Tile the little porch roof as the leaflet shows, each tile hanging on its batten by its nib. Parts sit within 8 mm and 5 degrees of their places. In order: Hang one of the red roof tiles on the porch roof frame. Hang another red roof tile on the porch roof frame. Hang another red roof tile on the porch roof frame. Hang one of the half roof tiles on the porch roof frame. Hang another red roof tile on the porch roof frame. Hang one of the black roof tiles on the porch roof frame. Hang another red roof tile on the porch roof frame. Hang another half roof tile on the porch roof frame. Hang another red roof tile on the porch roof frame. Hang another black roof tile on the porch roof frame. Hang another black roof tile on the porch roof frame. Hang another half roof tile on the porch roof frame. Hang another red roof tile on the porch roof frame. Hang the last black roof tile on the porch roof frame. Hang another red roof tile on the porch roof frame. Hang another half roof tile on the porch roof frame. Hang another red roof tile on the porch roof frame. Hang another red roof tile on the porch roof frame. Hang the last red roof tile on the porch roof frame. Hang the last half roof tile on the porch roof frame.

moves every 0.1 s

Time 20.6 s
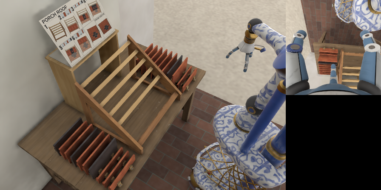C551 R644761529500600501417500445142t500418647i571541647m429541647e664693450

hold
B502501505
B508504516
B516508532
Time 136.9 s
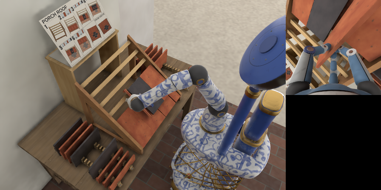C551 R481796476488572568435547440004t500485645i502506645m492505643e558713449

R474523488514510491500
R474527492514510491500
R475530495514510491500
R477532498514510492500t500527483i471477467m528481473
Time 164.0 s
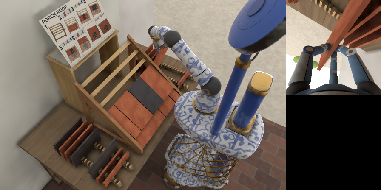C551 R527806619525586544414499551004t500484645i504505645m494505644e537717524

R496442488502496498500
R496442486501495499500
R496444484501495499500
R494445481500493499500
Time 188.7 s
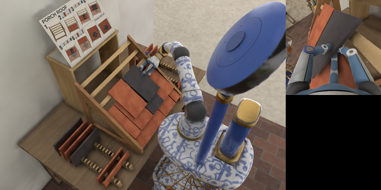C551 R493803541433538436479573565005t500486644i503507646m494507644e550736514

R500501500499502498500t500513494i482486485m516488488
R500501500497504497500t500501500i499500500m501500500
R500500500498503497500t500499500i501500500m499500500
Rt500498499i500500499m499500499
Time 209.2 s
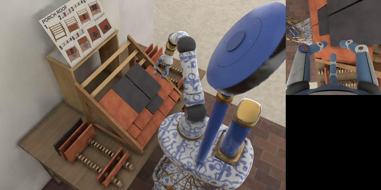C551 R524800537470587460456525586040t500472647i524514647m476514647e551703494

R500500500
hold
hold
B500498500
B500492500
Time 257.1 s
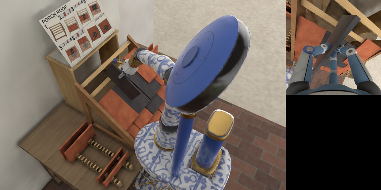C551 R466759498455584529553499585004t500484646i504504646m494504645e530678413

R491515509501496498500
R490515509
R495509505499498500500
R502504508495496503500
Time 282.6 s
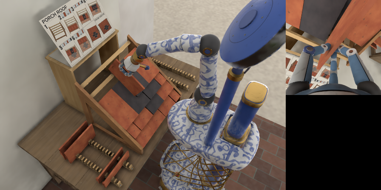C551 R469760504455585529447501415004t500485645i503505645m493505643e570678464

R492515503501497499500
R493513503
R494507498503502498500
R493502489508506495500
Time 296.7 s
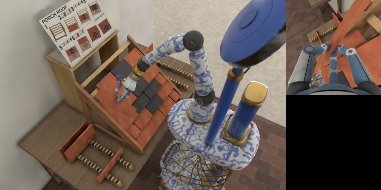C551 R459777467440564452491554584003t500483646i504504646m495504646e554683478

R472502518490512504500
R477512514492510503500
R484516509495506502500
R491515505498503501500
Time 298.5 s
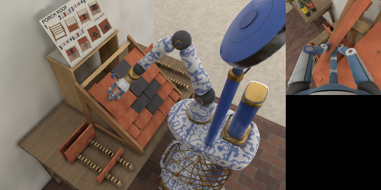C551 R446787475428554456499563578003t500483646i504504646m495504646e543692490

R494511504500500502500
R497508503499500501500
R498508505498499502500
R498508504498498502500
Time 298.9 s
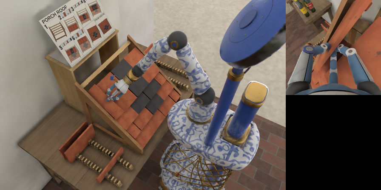C551 R444791477427551454497564577003t500484646i504504646m495504646e539695494

R497508502498499502500
R499507500t500528482
R502505498499500500500t500527483
R502504497
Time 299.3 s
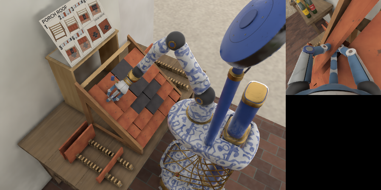C551 R444793477427549452495566575004t500485644i504506646m494505646e537698497

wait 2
R500501500t500520489i473482476m527483477
R500500500500500500500t500507497i490493494m510494494
Rt500499500i501500500m499500500
Rt500499500
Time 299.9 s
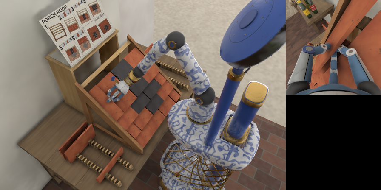C551 R444793477427548452494566575006t500483645i505506647m493506647e537698497

Rt500499500i501500499m499500499
Rt500499499i501501499m498501499
R500499500t500495500i506503499m494503499
R502499501t500492501i512505500m489506500
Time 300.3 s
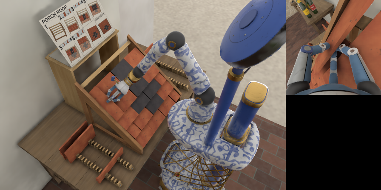C551 R444793477427549452494566575012t500480645i508508646m491506646e537698497

R508500502i511504500m488506500
R515501504t500498501i507502500m488506501
R523501506t500502500i503500500m490506501
R527501507t500503500m493504501
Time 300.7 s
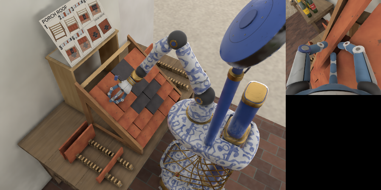C551 R450794478427549452495566575031t500475646i518512647m479512646e540696497

R519500505t500504500m501500501
Rm504498501
Rm505497500
hold
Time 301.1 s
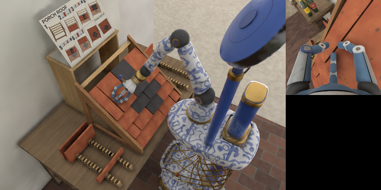C551 R455794480427549452495566575029t500479646i519511647m479512647e542695497

R502499500t500496501i503502500m498501500
R508491502t500493500i506503500m495503500
R516480505501499500500t500494500
R524469510503496499500
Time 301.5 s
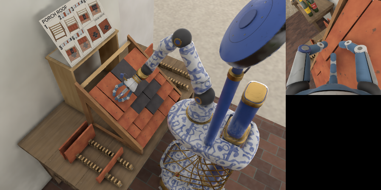C551 R457791480427549452495566575036t500474646i522513646m478513647e546692495

R528464517506493498500
R528464527509490497500
R526467534511488496500
R523472536511487495500
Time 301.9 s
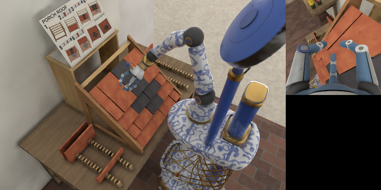C551 R470775491435557450486556582040t500472646i524514647m476514647e558684487

R519476535511488495500
R515481529509490496500
R511485522506493497500
R506492512503496498500
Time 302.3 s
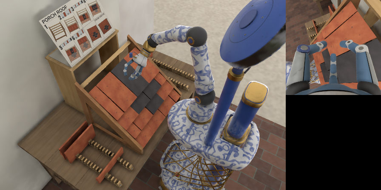C551 R477767503446567450478546586040t500472646i524514647m476514647e560684486

hold
hold
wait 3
R499500500
hold
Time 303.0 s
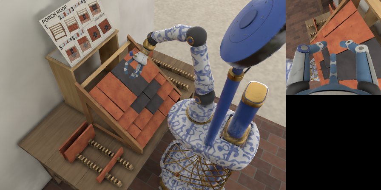C551 R477767504447568449477546586040t500472646i524514647m476514647e560684486

hold
hold
B502497500
B508487500
B517473500
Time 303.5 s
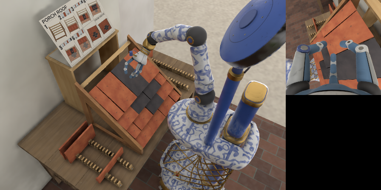C551 R477767505447568450477545586040t500472646i524514647m476514647e560684488

B524461500
B529454500
B530453500
B527456500
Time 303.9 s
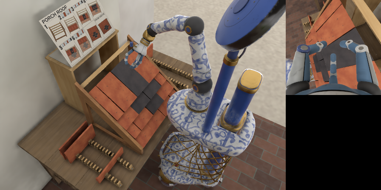C551 R477767527447568449477546586040t500472646i524514647m476514647e560684510

B522464500
B514477500
B506491500
hold
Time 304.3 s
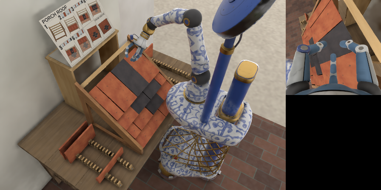C551 R476767541447568449477546586040t500472646i524514647m476514647e559684523

hold
R500500501
hold
hold
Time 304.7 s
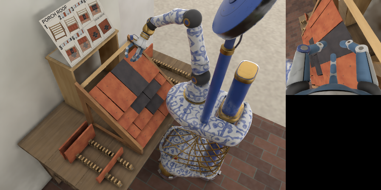C551 R476767540447568449477546586040t500472646i524514647m476514647e559684522

R501500501
R506499509503497499500
R511497518506493498500
R516496528509490497500
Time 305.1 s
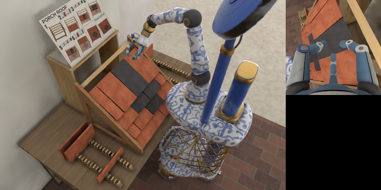C551 R480766545452572450472541587040t500472646i524514647m476514647e559684523

R520496535511487495500
R521495540513486495500
R520495543513486495500
R518495546513486495500
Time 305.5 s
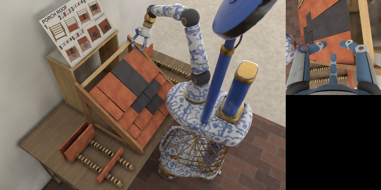C551 R489764562466583456457528586040t500472646i524514647m476514647e558687528

R517496549513486495500
R515497551513486495500
R513500551513486495500
R511508552513487495500
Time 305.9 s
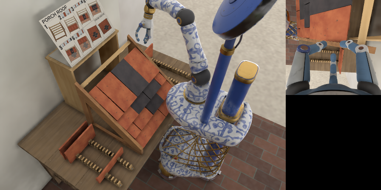C551 R494764582478591466443517581040t500472646i524514647m476514647e553692538

R509517551512488496500
R507528547511489497500
R505536542510490497500
R504541538509491497500
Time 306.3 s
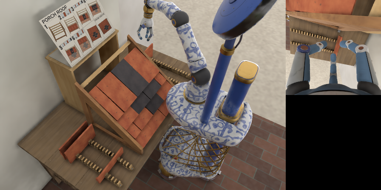C551 R498776604489597478430508571040t500472646i524514647m476514647e548702548

R503543536508492497500
R502544536508492498500
R501544536508492498500
R501544537508493498500
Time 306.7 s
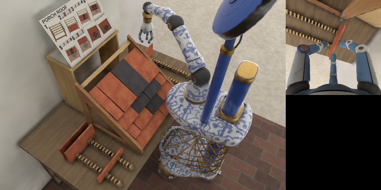C551 R499792617494599486423504564040t500472646i524514647m476514647e544715558

R501544537508493498500
R500544537507493498500
R499543535507493498500
R499542528506494499500
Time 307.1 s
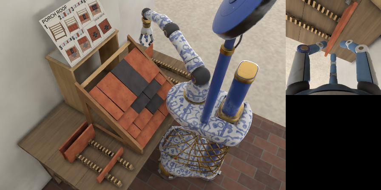C551 R499812635499600496417501555040t500472646i524514647m476514647e540734567

R499537519505496499500
R499529511
R498521506502499500500
R499511503
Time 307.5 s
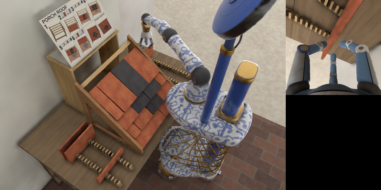C551 R499823639500600500415500553040t500472646i524514647m476514647e539746570

hold
hold
hold
R501512501t500504500i496498500m504498500
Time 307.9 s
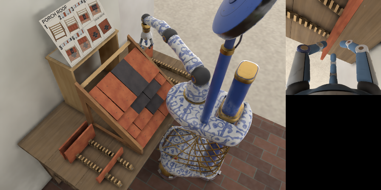C551 R499824639500600500415500553040t500472646i524514647m476514647e539747570

R502524502
R501525502t500504500i496498500m504498500
R500519501t500504500i496498500m504497500
R500511500t500504500i496498500m504497500
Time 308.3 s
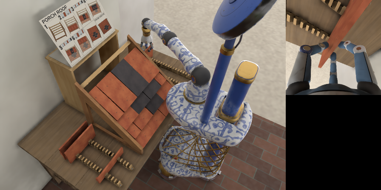C551 R499833640500600500415500553028t500478646i519511647m481511647e539753571

Rt500504500i496497500m505497500
Rt500504500i496497500m505498500
R500500500t500504500i496497500m505498500
Rt500504500i495498500m505497500
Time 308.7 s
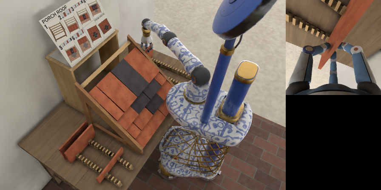C551 R499834640500600500415500553018t500483646i515508647m486508647e539754571

Rt500499500i495498500m505497500
Ri495497500m501499500
Rt500499500i495497500
Ri495496499
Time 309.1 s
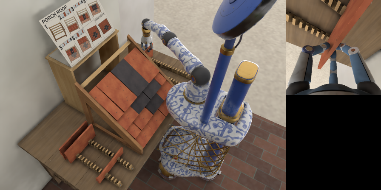C551 R499834640500600500415500553014t500481647i510506648m488507647e539754571

Ri494496499
Ri494496499
Rt500507497i492495495m508495496
Rt500519491i479487483m523487485
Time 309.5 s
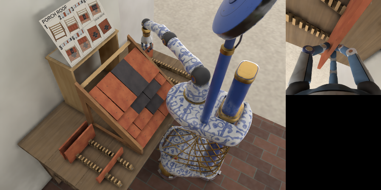C551 R499834640500600500415500553010t500481647i506505647m489506646e539754571

Rt500528483i470481469m532481472
Rt500530480i469480467m532481469
Rt500530481i469480467
hold
